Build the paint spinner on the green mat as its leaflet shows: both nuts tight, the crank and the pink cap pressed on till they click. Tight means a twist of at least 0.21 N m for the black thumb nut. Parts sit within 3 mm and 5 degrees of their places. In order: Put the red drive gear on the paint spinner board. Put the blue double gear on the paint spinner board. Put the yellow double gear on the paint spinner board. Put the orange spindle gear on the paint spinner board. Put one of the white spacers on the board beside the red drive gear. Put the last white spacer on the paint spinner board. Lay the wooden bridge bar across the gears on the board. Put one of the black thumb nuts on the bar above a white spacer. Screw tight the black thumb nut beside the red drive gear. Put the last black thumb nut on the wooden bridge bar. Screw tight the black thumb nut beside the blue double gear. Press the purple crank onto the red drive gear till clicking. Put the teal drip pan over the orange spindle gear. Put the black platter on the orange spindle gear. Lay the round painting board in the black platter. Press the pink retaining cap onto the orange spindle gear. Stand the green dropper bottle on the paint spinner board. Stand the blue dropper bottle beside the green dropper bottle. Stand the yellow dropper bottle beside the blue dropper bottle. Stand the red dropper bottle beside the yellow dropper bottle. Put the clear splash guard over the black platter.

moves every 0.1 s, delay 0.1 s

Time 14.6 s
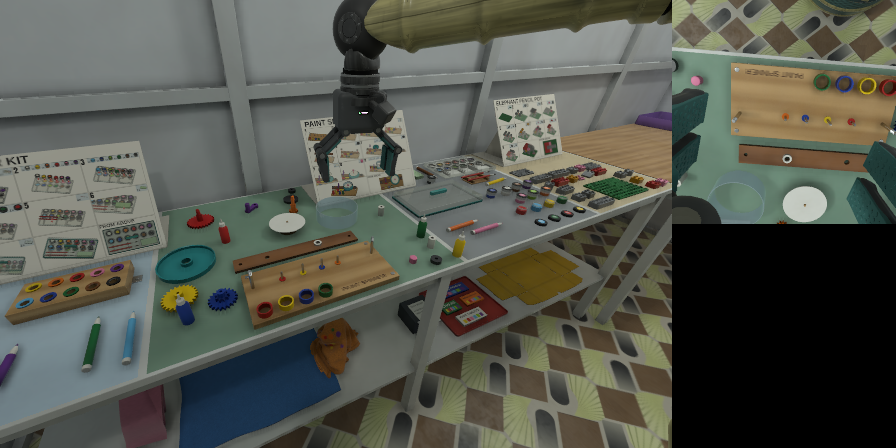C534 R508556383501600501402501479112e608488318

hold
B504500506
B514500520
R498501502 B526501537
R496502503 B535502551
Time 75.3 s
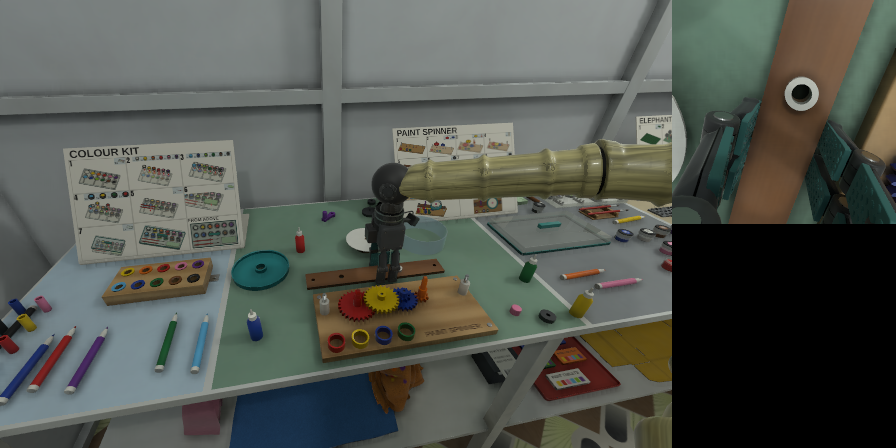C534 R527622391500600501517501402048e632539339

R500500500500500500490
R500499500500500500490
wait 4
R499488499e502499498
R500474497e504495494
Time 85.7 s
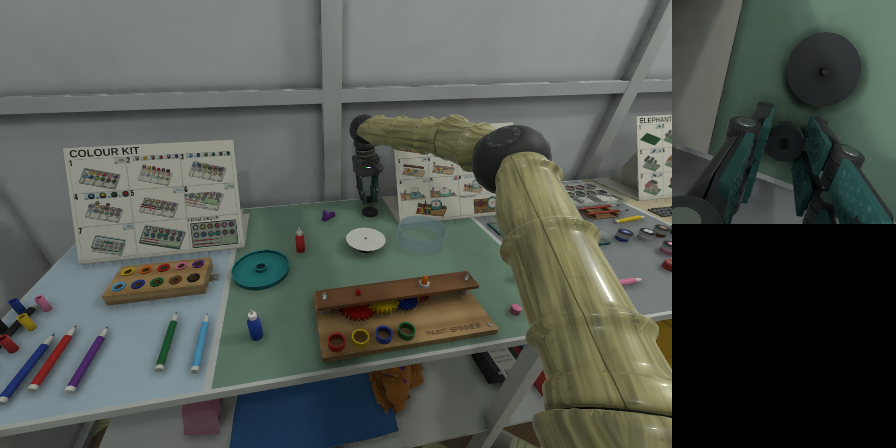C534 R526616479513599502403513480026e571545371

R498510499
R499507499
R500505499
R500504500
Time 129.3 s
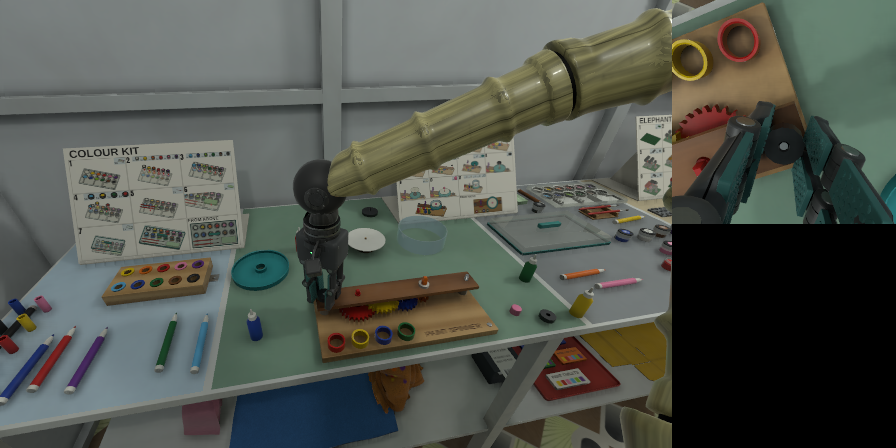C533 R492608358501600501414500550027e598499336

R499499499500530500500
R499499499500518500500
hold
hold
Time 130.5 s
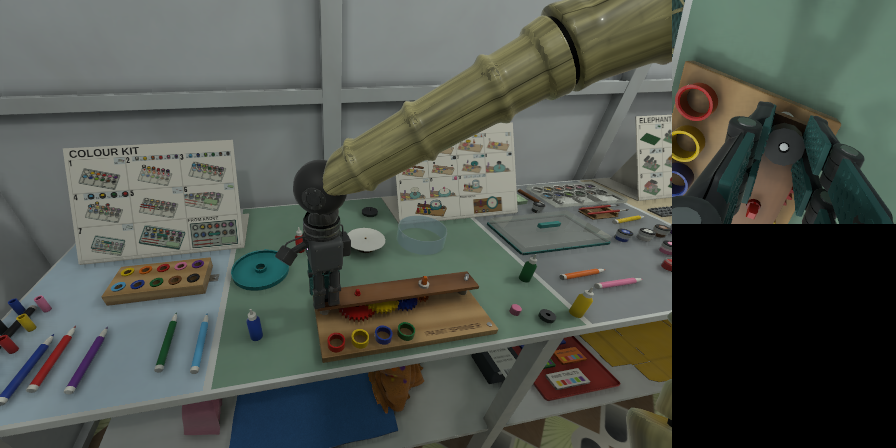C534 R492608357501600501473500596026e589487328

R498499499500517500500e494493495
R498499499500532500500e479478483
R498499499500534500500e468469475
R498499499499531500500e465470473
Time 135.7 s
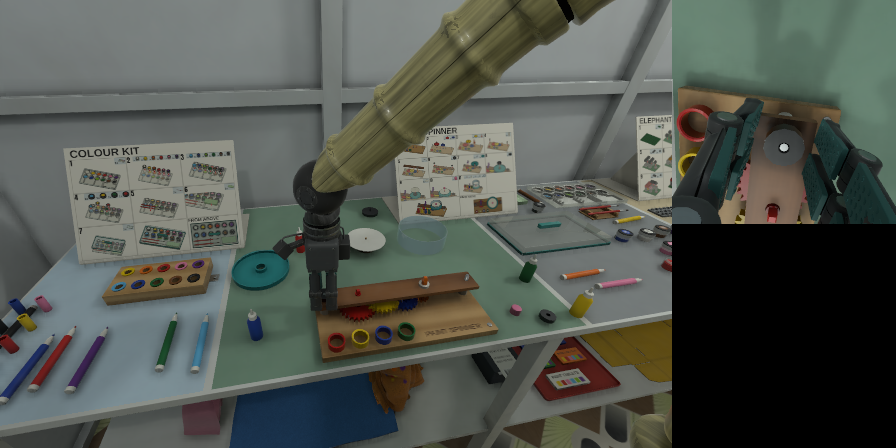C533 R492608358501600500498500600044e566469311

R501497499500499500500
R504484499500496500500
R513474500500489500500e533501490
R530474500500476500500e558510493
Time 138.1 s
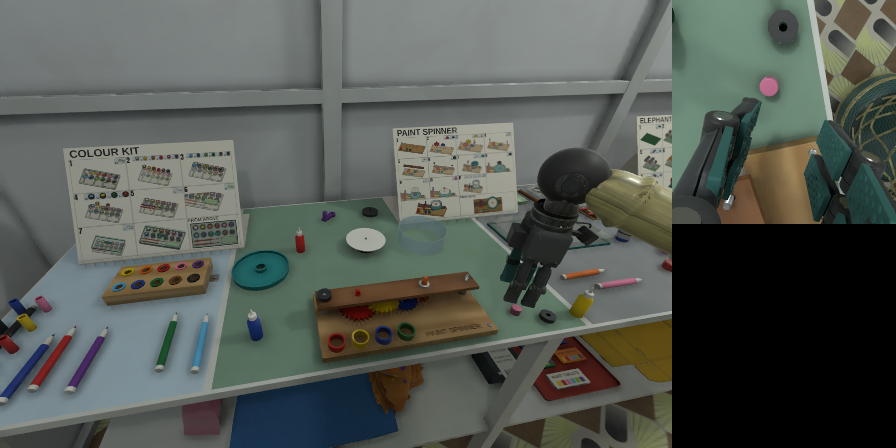C534 R592604357499600501479501402048e676588280

R543511499500464498500e503539476
R538515499500467498500e501535478
R526521499500478499500e500521481
R513522499500488499500e502508483
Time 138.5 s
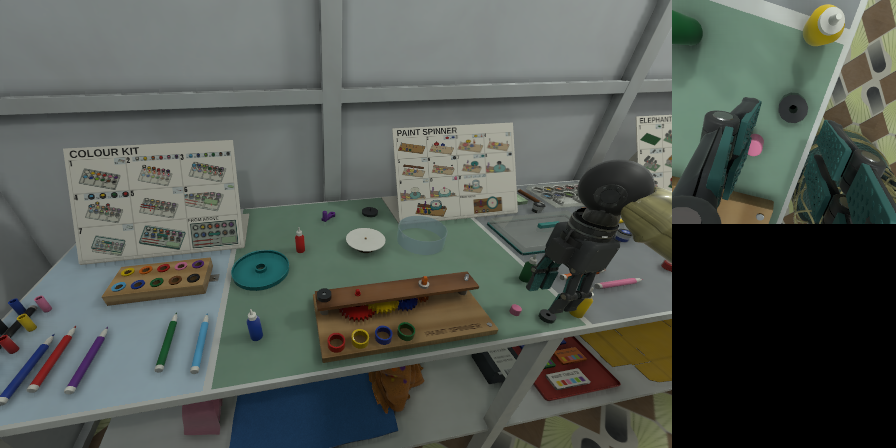C534 R607611356499600501524501403048e676603270

R504513499e502500490
R500503500e500498499
hold
R499499500
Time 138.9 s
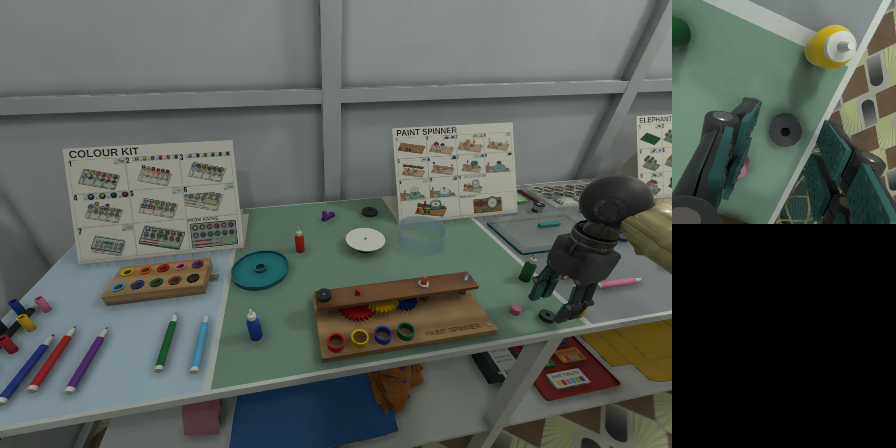C534 R609614356500600501528501404048e677603268

hold
hold
hold
R500499499
hold
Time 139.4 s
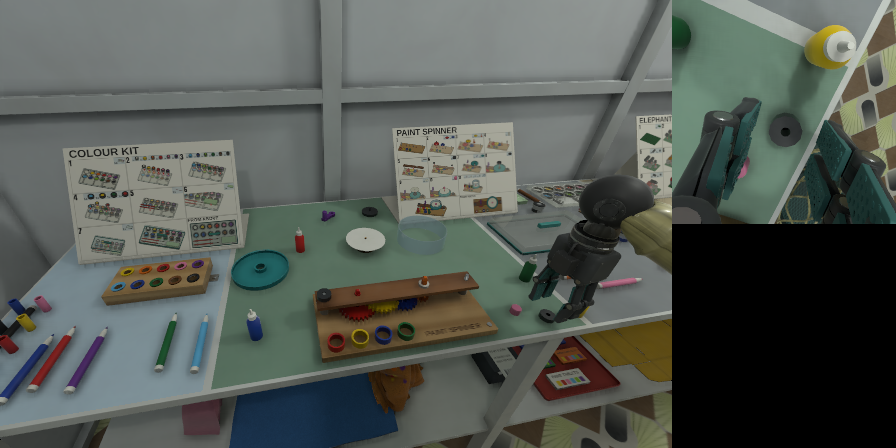C534 R609614356500600501528501404048e677603268

hold
hold
R499504499
R498509499e502498494
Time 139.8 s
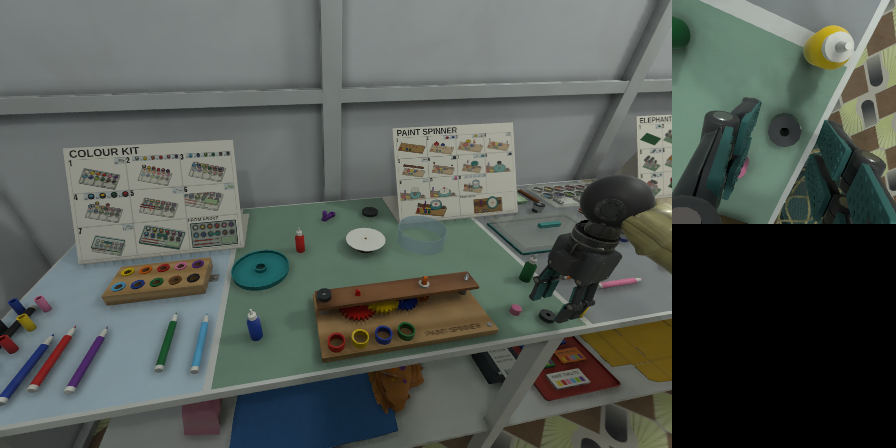C534 R609614356500600501528501404048e677603268

R498515499e502496492
R499517499
R500513500
R500507500
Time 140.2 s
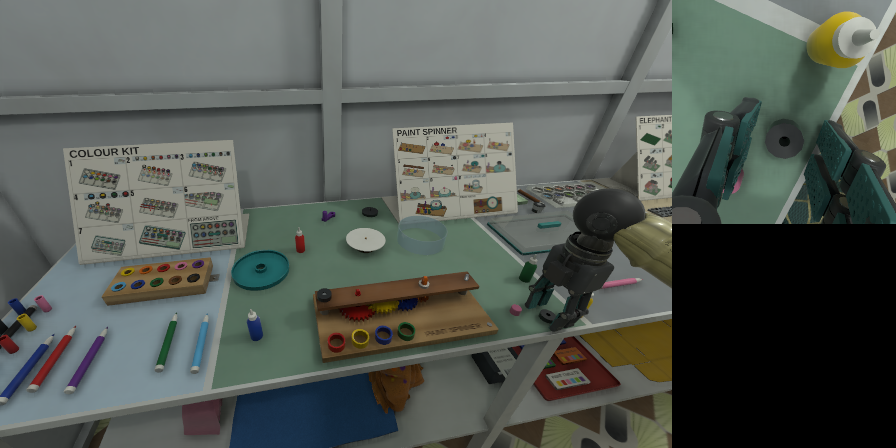C534 R609621356500600501528500404048e678603265

hold
hold
R500499500500500500460
R500500500500500500460
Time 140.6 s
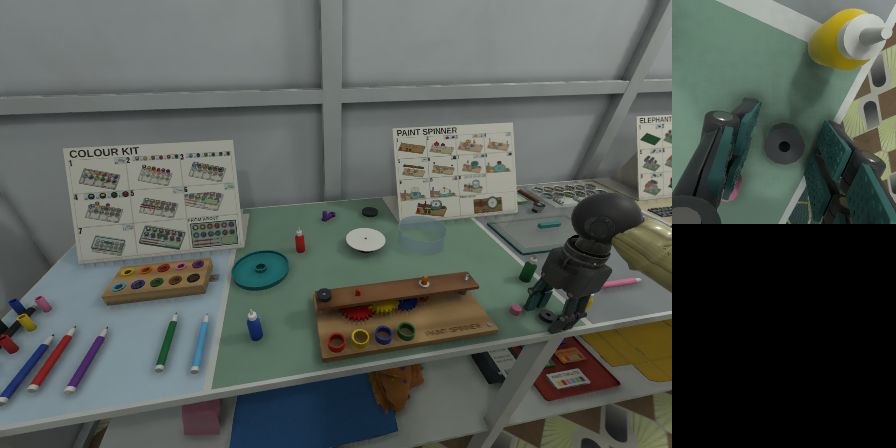C534 R609622356500600501528501404047e677603265

R499500500500500500460
R499500499500500500470
hold
R500499500
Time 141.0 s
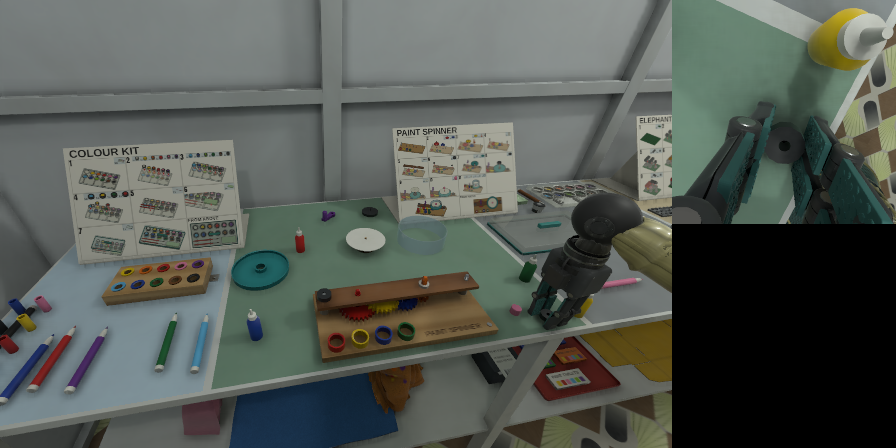C534 R609622356500600501528501404026e677603265

hold
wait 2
R497489501500497500500
R493478502500492500500
R483472506500480499500
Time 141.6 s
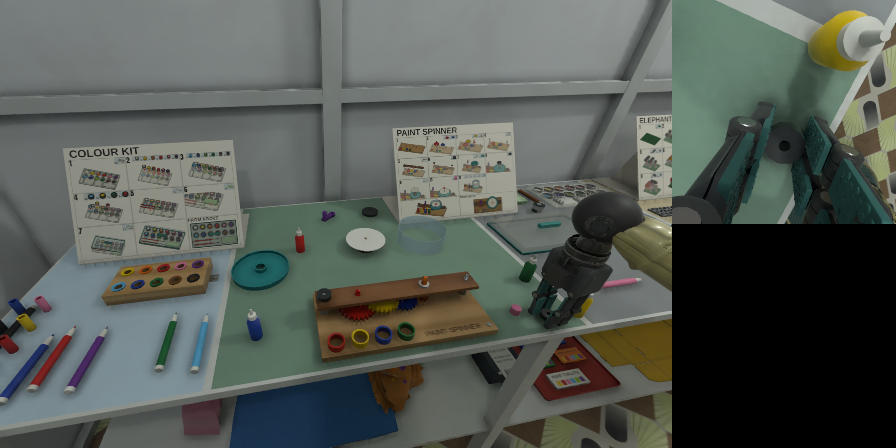C534 R608619356500600501531501405026e677601267

R473472510500468499500
R467476513500461500500
R465482513500457501500
R465485513500455501500
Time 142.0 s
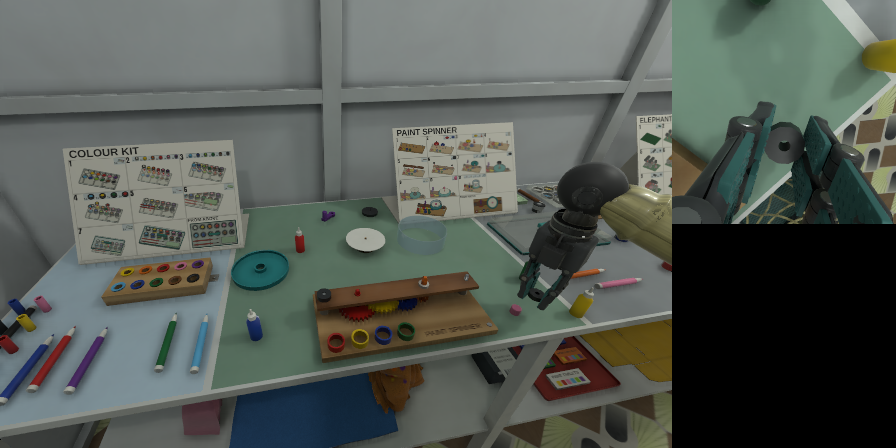C534 R599609360501600500567500425026e677588277

R465485514500455501500
R464485514501455501500
R464486514501456501500
R466489513500457501500
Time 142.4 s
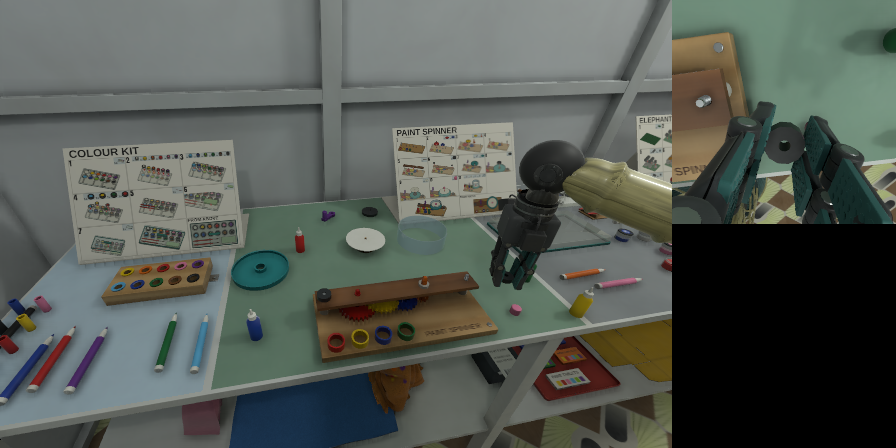C534 R583603366501600500599499484026e673570290

R469493512500460501500
R477502509501471501500
R486509505501483501500
R494508502500492501500
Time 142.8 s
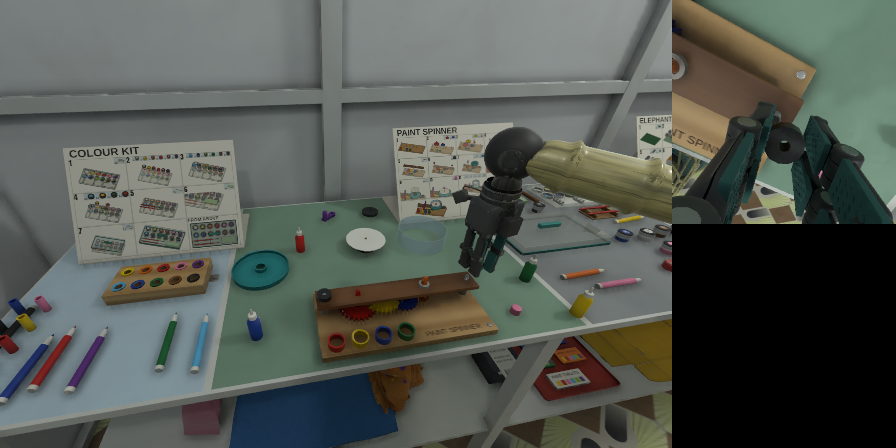C534 R571600371501600500592499539026e667557300

R498503501
hold
hold
R499503499
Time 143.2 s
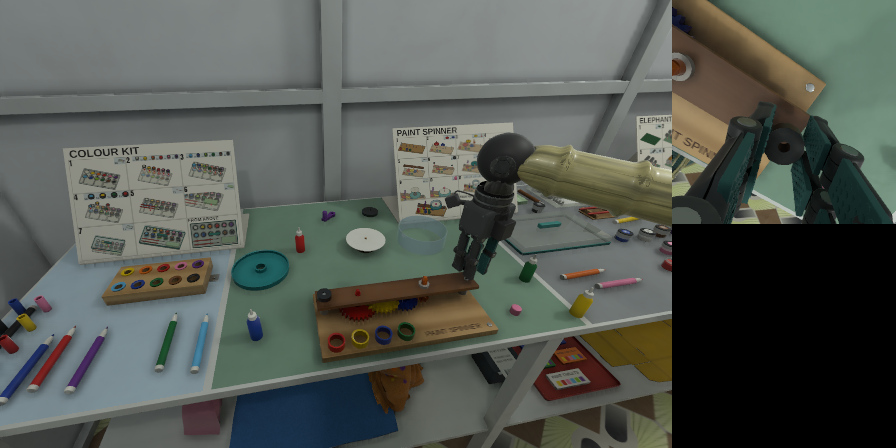C534 R569602372500600500589500546026e666556301

R498505499
R499506499501500499500
R499505499
R499505499
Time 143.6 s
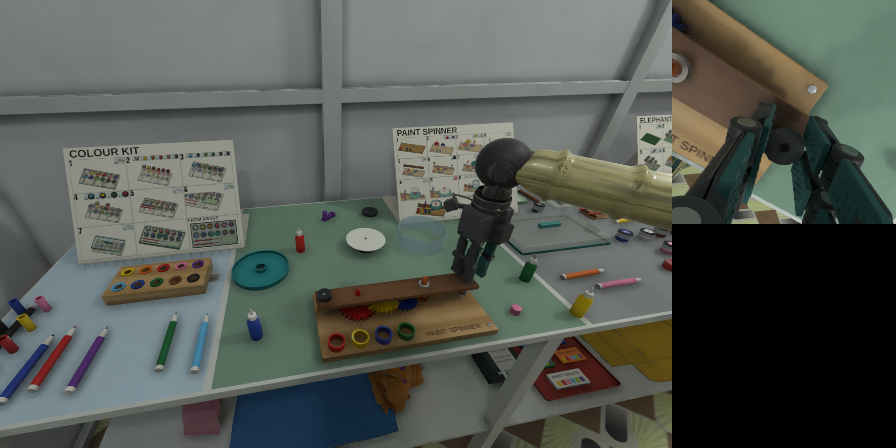C534 R569604371501600501589499546026e666556301

R500506500
R500507500
R500509500
hold
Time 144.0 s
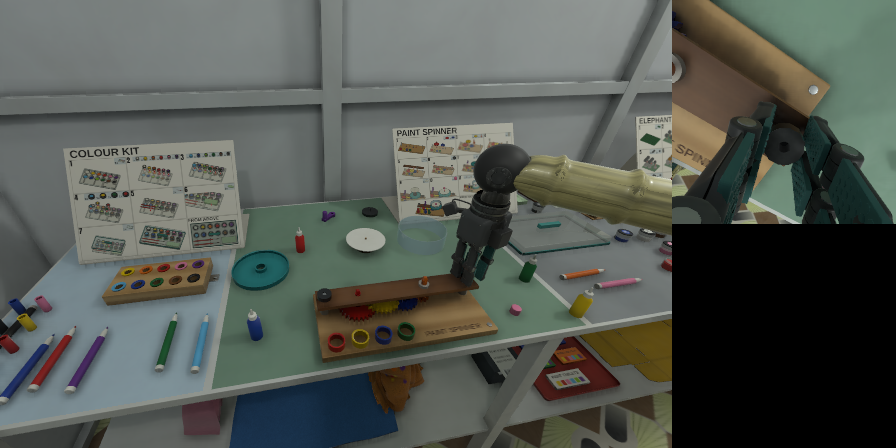C533 R569607371501600501589499546026e666557301

hold
R499502501500521501500
R499502501500542501500
R499502501500550500500e500501501
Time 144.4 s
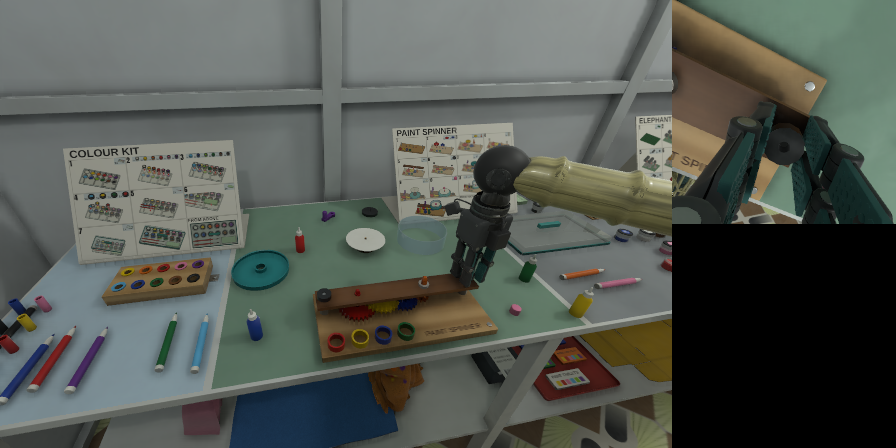C533 R569607371501600501599499517026e666557301

R499502501500551501500
R499502501500551501500
R499502501500551500500
R500502501500551501500
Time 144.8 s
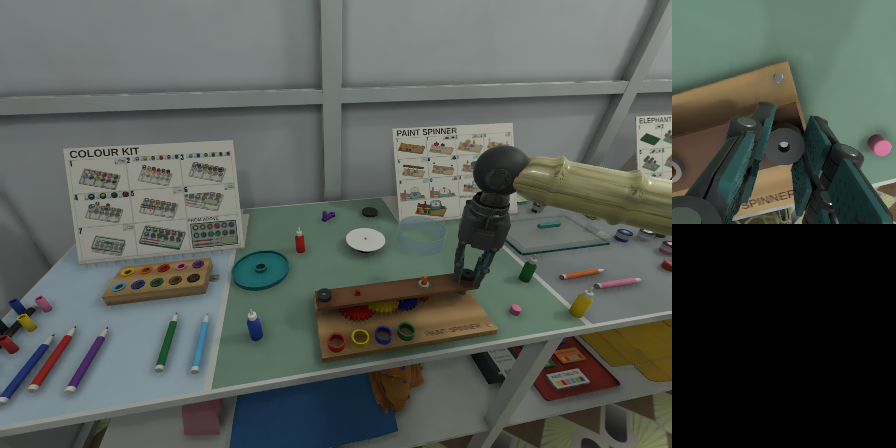C533 R569607371501600501588500453026e666557301

R500502501500551501500
R500502501500550500500
R500502501500551500500e500501500
R500502501500551500500
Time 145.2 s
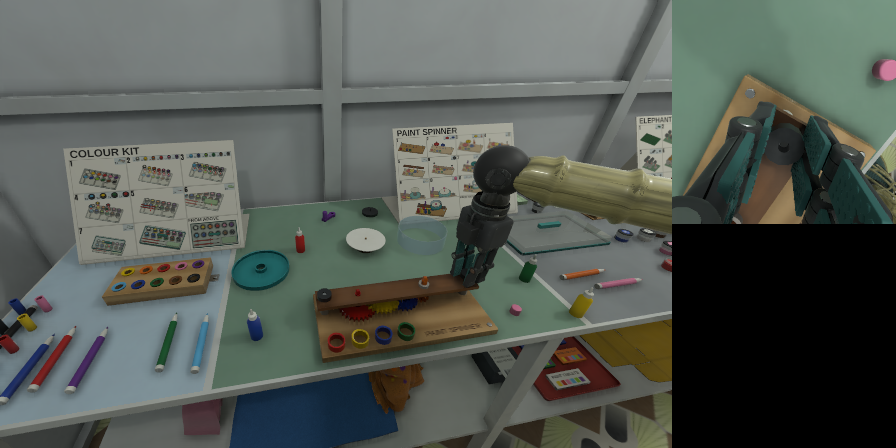C533 R569607371501600500523500403026e666555301

R500502501500551500500
R500502501500551500500
R500502501500551500500
R500502500500551500500e501501499
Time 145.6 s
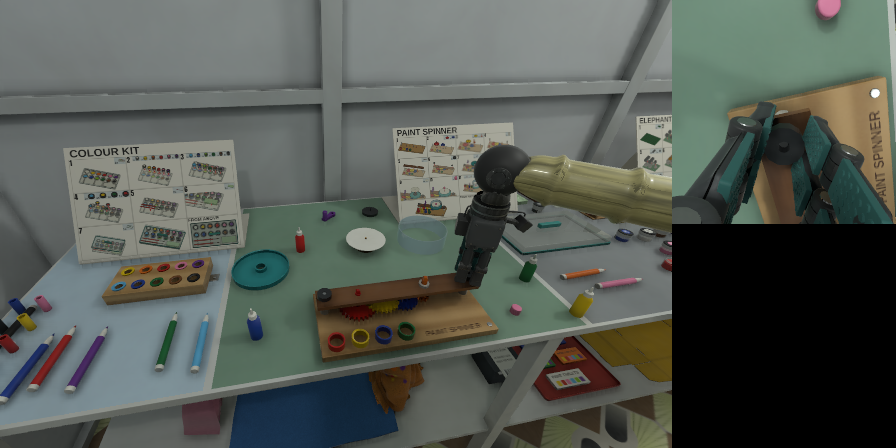C533 R569607371500600500449501414026e666554301

R500502500500551500500
R500502500500551500500
R500502500500551500500
R500501500500551500500
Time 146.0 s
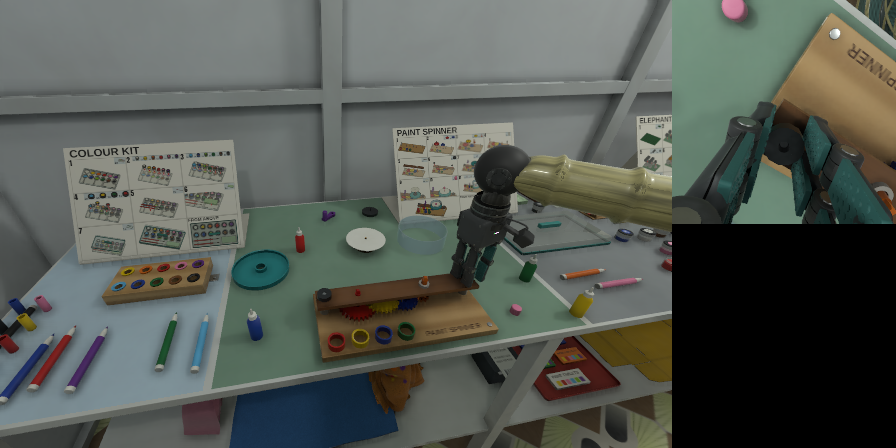C533 R569607371500600501404500472026e666553300

R500501500500551500500e501500499
R500501500500551500500
R499501500500551500500
R499501500500551500500
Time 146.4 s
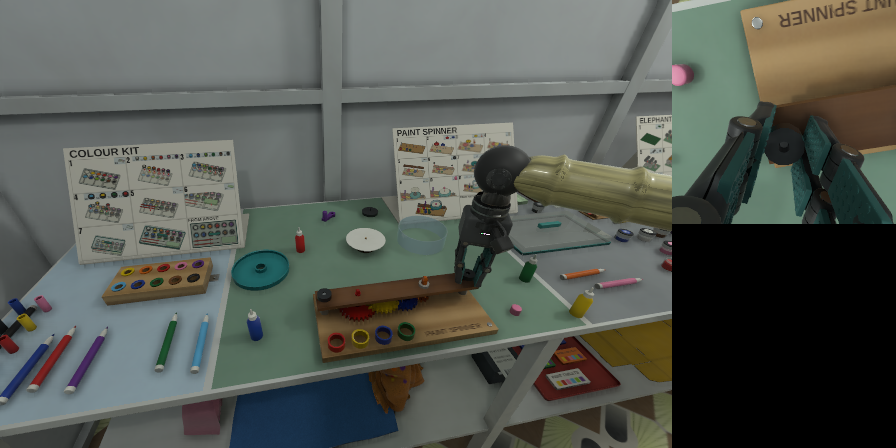C533 R569607371500600501407500538026e666553300

R499501500500551500500e501502500
R499501500500550500500
R499501500500550500500
R499501500500545500500
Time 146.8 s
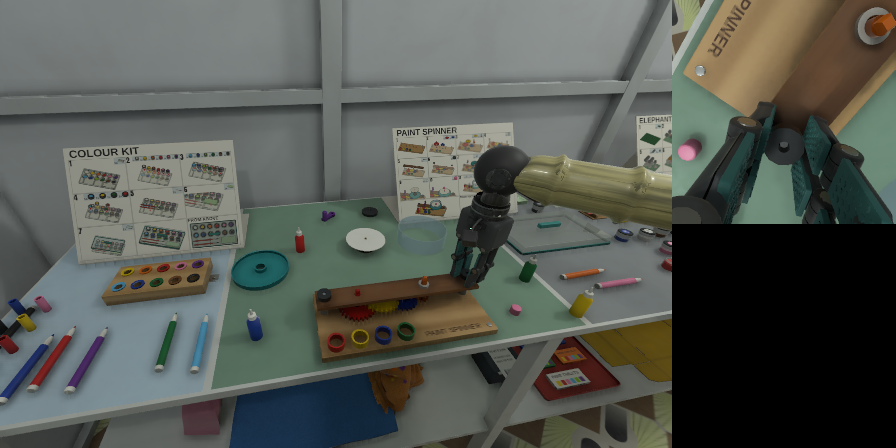C533 R569607371500600501467499594026e666552300

R499501500500535500513
R499501500500521500500
R499501500500509500500
hold
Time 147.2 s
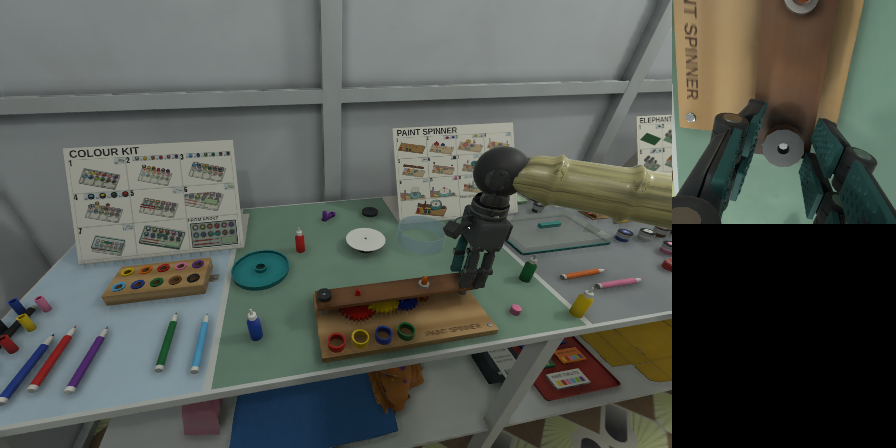C534 R569608371500600501501499600039e666550300

hold
hold
R500499500500479500500
R500499499500458500500
R500500499500450500500e502507500
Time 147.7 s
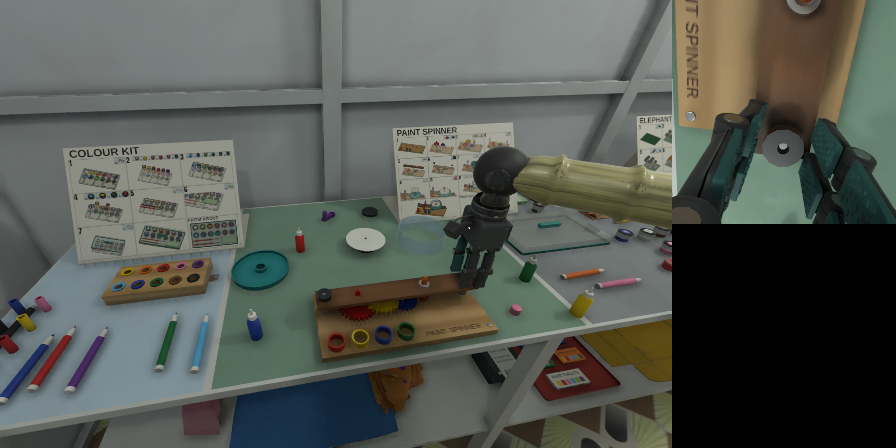C534 R569607371500600501489499599039e666551300

R499500500500450500500
R500500500500450500500
R500499500501450500500
R500500500501450500500
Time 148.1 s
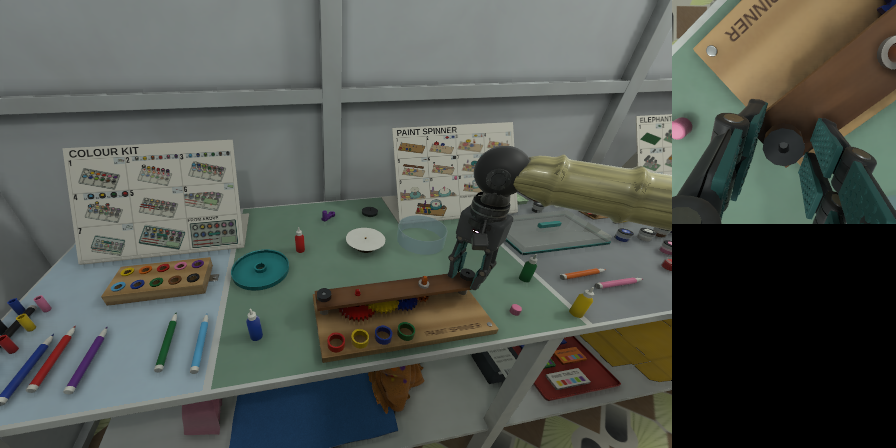C534 R569607371500600501418500558039e666553299

R500500500500449500500e500504502
R499500500500450499500
R499500500500450500500
R499500500500450500500
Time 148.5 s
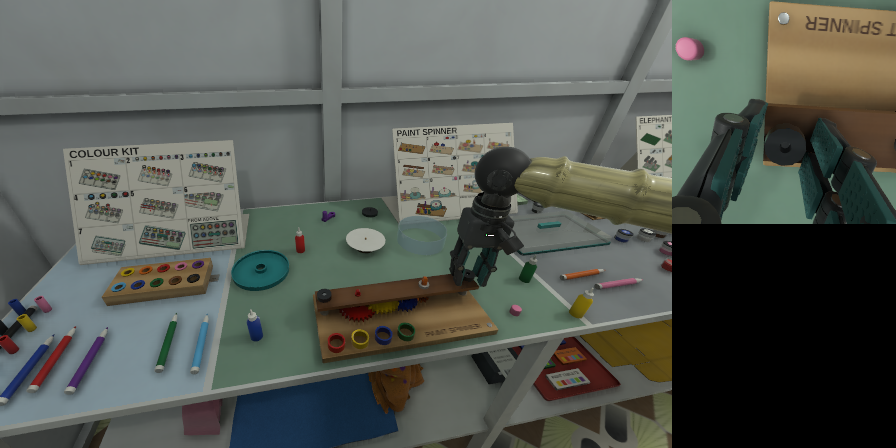C534 R569608371500600501400500495039e666554300

R500499500500450500500
R500499500500450500500e501506501
R499499500501450500500
R499500500501450500500
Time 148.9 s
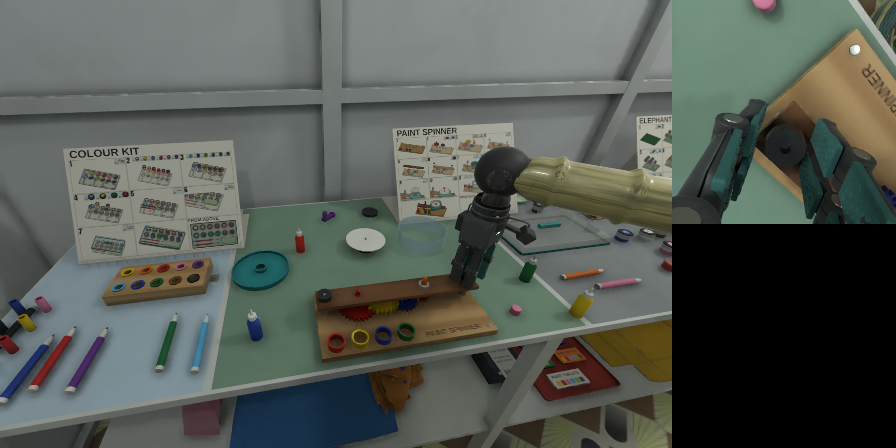C534 R569607372500600500438500422039e666556300

R499499500500450500500
R499500499500450499500
R500500500500450499500
R500500500500450500500
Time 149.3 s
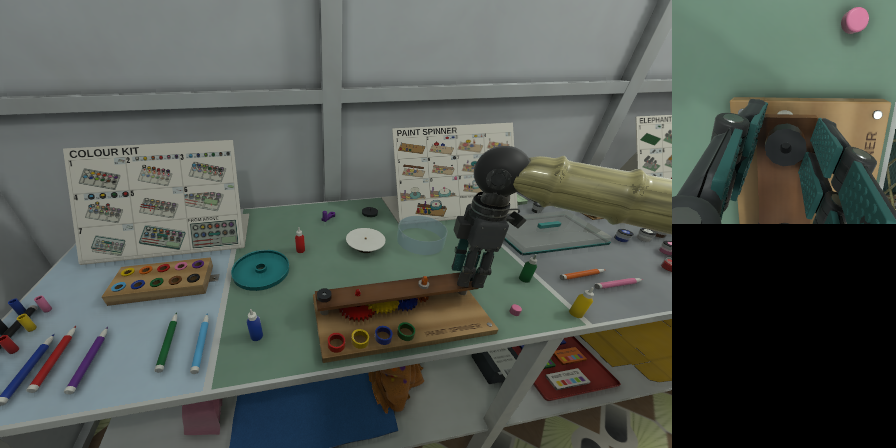C534 R569608371500600501509500400039e666555301

R499500500500450500500e501505501
R499500499500450500500
R499500500500450500500
R499499500500450500500
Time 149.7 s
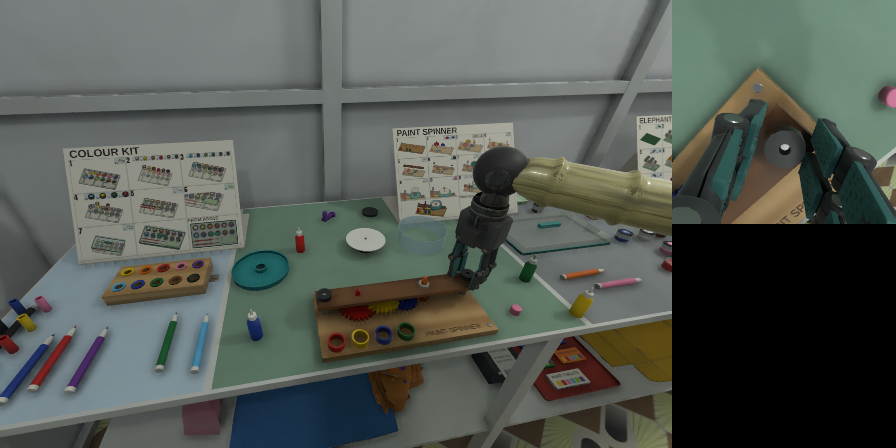C534 R569608372501600500568500427039e666556301

R499499499500450500500
R499500499500450500500
R499500500500450500500
R499500500500456500500e502505500
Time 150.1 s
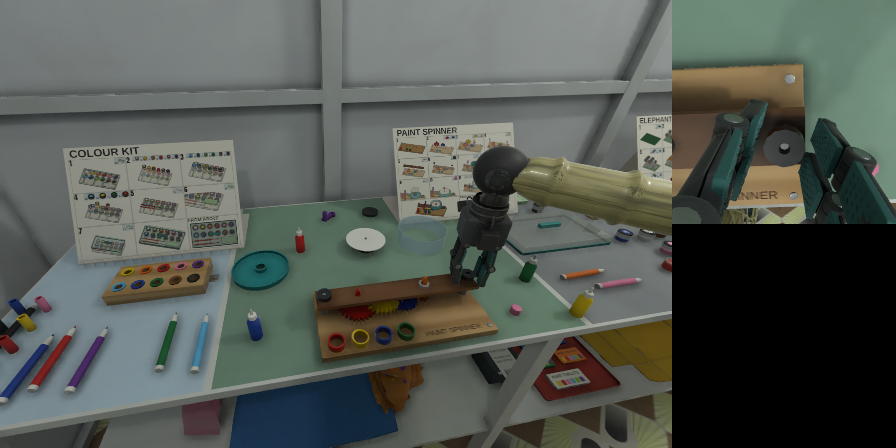C534 R569608371501600500600499494039e666557301

R500499499500466500500
R500500499500479500500
hold
R499499500500498500500
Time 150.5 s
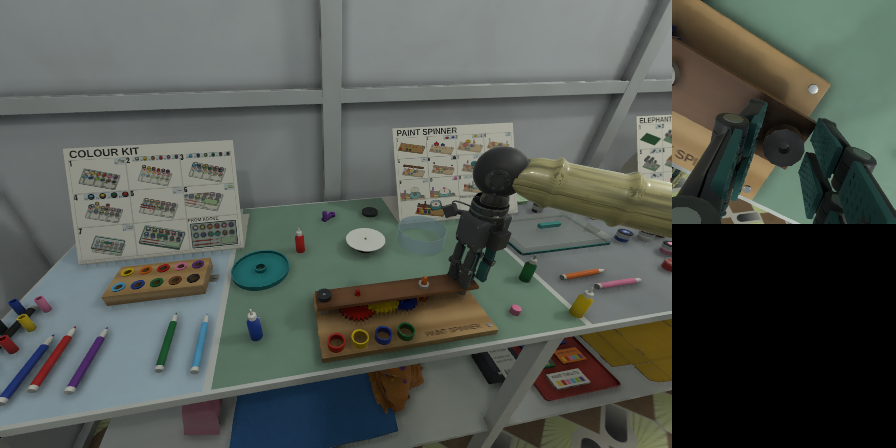C534 R569608371501600501589499545039e666558301

R500499500500500500481
hold
R499500500
hold
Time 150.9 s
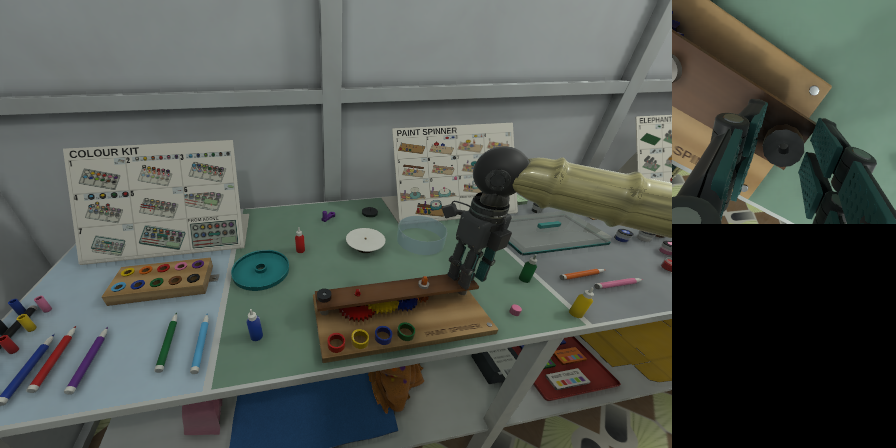C534 R569608371501600501589499546039e666558301

hold
hold
hold
hold
R499500500500521500500
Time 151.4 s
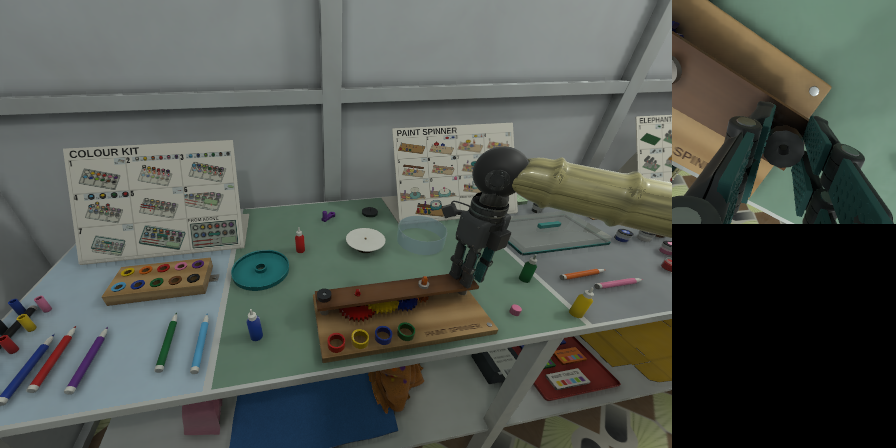C534 R569608372501600501589499545027e666558302

R499500500500542500500
R499500500500550500500
R499500500500550500500
R499500500500550500500
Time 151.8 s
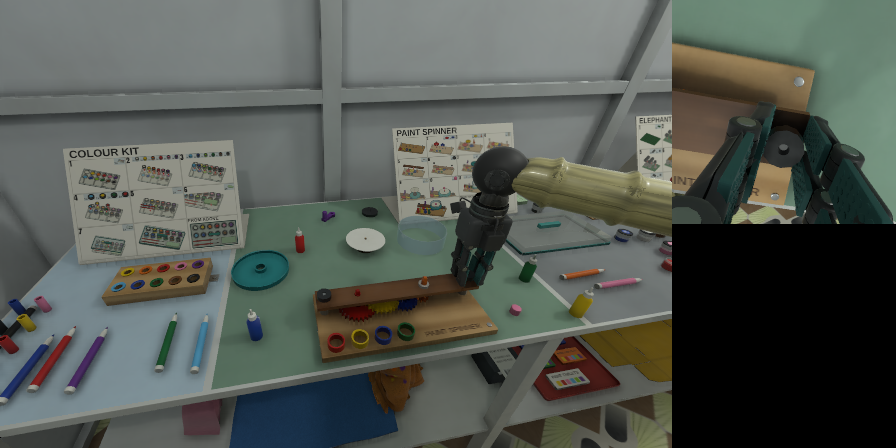C534 R569608372501600500600499498026e666557302

R499500500500551500500e501503500
R499500500501551500500
R499500500500551500500
R499500500500550500500
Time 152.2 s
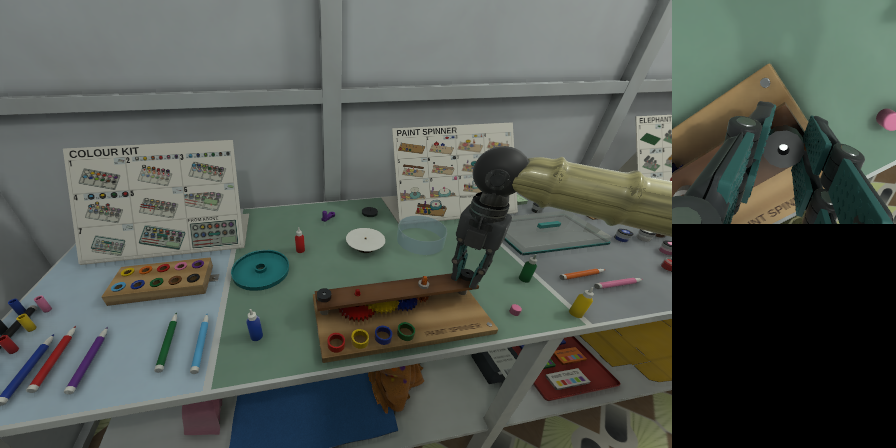C534 R569608371501600500571500429026e666557301

R499500500501550500500
R499500500500550500500
R499500500500550500500
R499500501501551500500
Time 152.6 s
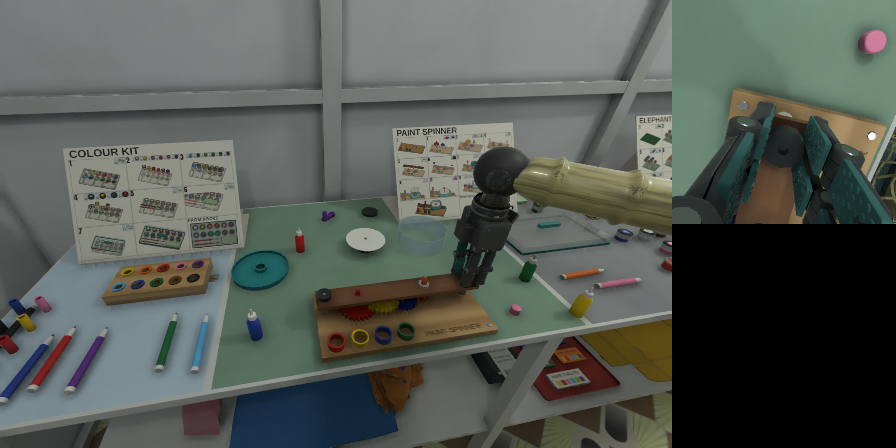C533 R569608371501600500494500400026e666555301

R499500501500551500500e500500500
R499500501500551500500
R499500501501551500500
R499500501501550500500
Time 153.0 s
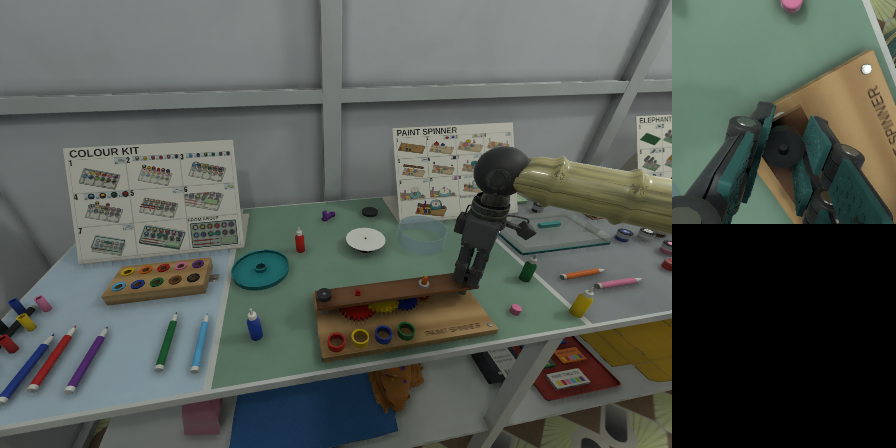C533 R569608371500600500433500425026e666555300

R499500501500551500500
R499500501500550500500e500499500
R499500501501550500500
R499500501500551500500
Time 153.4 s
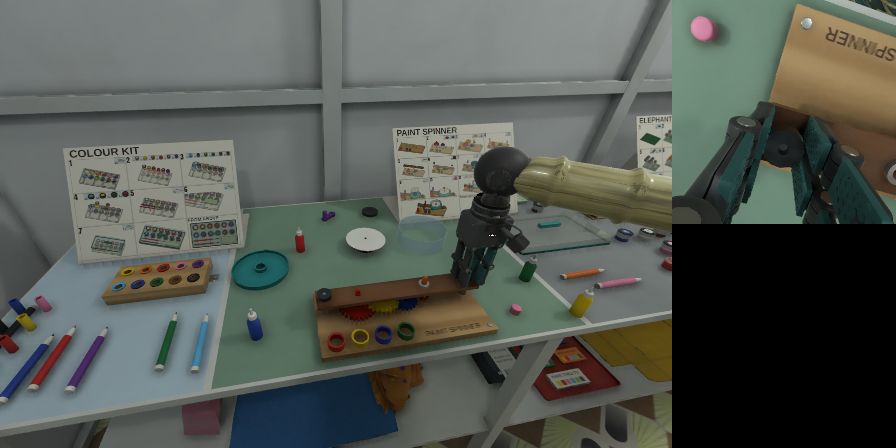C533 R569608371500600500400500500026e666554300

R500500501500551500500
R500500501500550500500e500501500
R500500501500550500500
R500500501500551500500
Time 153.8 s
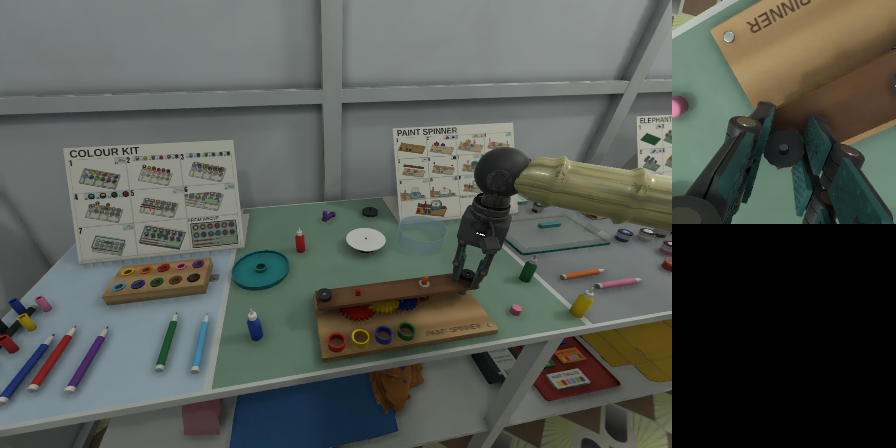C533 R569608371500600500428499569026e666553300

R500500501500550500500
R500500500500544500500
R500500500500534500513
R500499500500521500500
